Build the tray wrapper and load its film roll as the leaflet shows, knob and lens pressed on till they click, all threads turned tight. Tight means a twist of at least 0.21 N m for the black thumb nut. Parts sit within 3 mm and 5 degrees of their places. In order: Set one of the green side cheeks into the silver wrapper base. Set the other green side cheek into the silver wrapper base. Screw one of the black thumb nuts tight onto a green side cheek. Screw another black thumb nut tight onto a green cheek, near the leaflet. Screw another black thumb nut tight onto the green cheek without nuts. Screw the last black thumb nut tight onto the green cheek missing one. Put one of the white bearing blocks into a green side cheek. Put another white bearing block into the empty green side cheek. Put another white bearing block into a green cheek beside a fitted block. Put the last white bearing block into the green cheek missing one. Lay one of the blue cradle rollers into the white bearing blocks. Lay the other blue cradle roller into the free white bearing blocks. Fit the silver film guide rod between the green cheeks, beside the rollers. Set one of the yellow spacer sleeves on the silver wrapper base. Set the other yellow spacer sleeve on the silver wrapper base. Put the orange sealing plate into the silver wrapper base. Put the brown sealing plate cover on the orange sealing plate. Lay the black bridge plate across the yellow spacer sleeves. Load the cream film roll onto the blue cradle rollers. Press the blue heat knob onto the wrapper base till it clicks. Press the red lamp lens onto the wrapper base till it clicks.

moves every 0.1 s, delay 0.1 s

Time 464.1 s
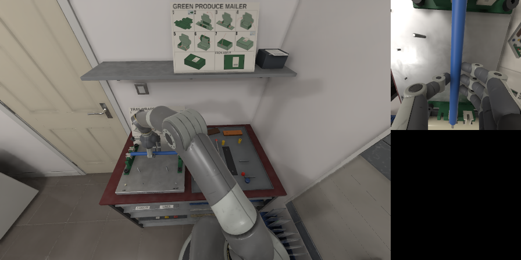C544 R433676379500600500496500600018t500477675i530519677m500519678r470519677e494564315

R500500500
R500502500
R500504500
R500504499
R500504499
R500504500
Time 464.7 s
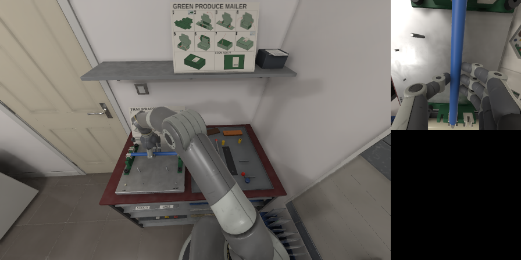C544 R433678379500600500496500600018t500477675i530519677m500519678r470519677e494564315

R500504500500500499500
R501503500
R501503500
R501504500
R500504500
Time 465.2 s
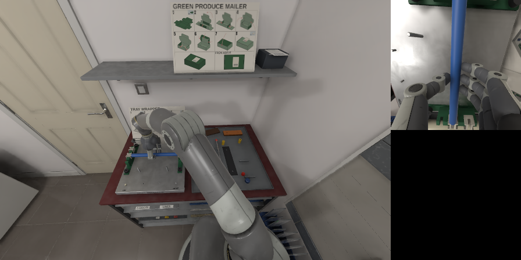C544 R433681379501600500496500600018t500477675i530519677m500519678r470519677e493566316

hold
hold
hold
R500501500t500513496i500494498m500492497r500493498
Rt500504498i500498499m500497499r500498499
Rt500499500i500501500m500501500r500501500
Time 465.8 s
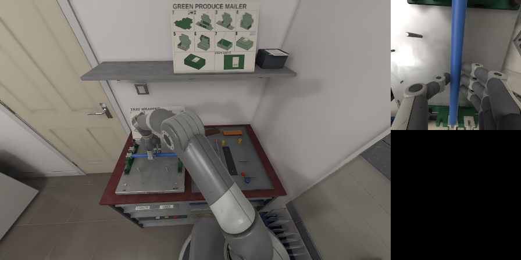C544 R433681380501600500496500600019t500477675i530519677m500519678r470519677e493566316

Rt500498500i500502500m500502500r500502500
Rt500497500i500503500m500503500r500503500
R501501500t500496500i500504500m500504500r500504500
hold
Rt500498500i500503500m500504500r500504500
R500498500i500503500m500503500
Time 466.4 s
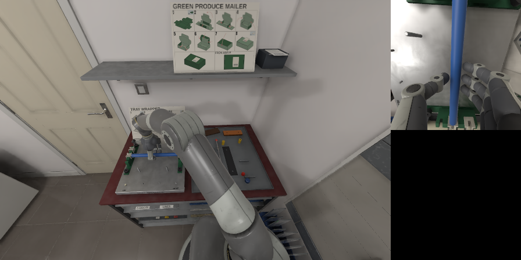C544 R433682379501600500496500600028t500472675i530524677m500524678r470524677e493566316

R500490500
R502481500500501500500i500502501
R511478500499505500500t500503499i500499500m500498500r500499500
R522480500498509500500t500500501i500499501m500499501r500499501
R533485501497513501500t500505499i500498500m500498500r500498500
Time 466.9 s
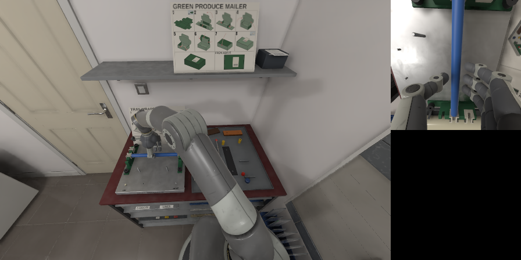C544 R435675379501600499500501600031t500472675i530527678m500526678r470526677e495563315

R539492500496517501500t500499501i500501500m500500501r500501500
R540496500496517500500i500501500m500501500r500501500
R539498500496517500500i500501500m500501500r500501500
R538498500496517501500i500499500
R537498501496517502500
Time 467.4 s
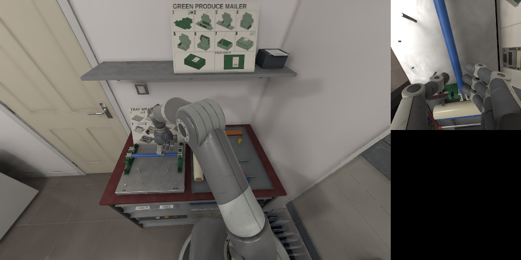C544 R455671380498600493529507595030t500473676i530526678m500526678r470526678e506554313

R536499500496517502500
R535500500496517502500
R535500500496517502500
R535500500497517502500
R534500500497517502500
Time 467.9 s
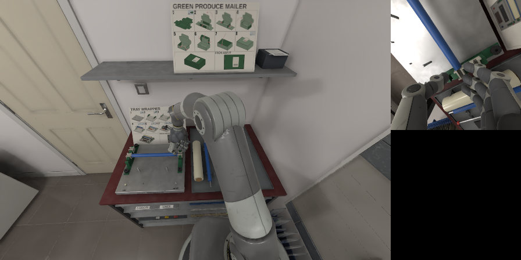C544 R475670380491599488559515580030t500472676i530525678m500526678r470526678e516549312

R534500500497517502500
R535501500497517503500
R535501500498517503500
R536502500498517503500
R535503499498517503500
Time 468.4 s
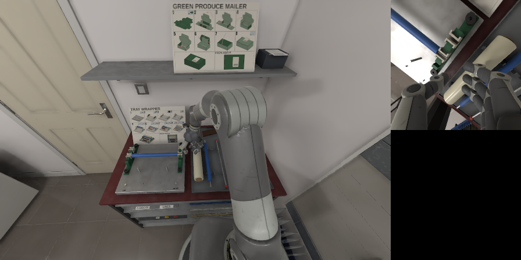C544 R494670380481598488581522555030t500472676i530525678m500526678r470526678e525545311

R537506500498517503500
R537508500498517504500
R537511499499517504500
R536515499499516503500
R529520500499515503500
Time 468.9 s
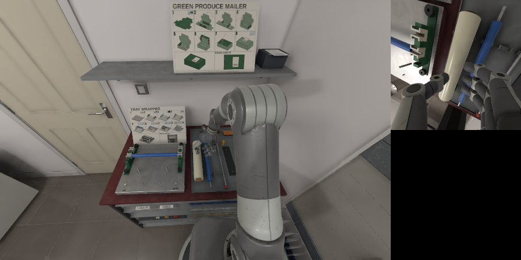C544 R514674380471595492592530525030t500472676i530525678m500526678r470526678e535543311

R521524500500513503500
R512522499500509502500
R505517499500505501500
R501510499
R500503500501501499500
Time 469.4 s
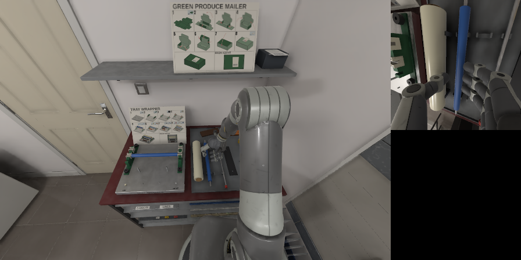C544 R524686380465594498594535505030t500472676i530525678m500526678r470526678e540547316

hold
R500499500500500500500
hold
hold
R498505499
